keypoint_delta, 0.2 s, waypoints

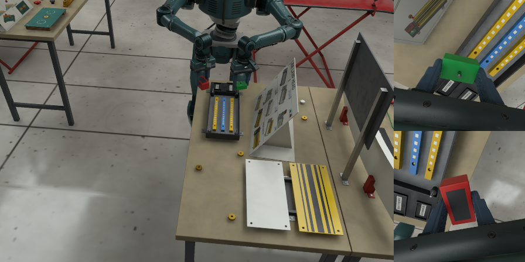R 55 957 1466, 1 100 1, -88 1 -47, 39. L 242 967 1469, -1 100 0, -95 -1 -31, 55. Base. Camera 1092, 2 66 75, 100 -3 0

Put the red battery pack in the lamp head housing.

R495503477494501461502500541 L455510563536501470468500530 B500500500
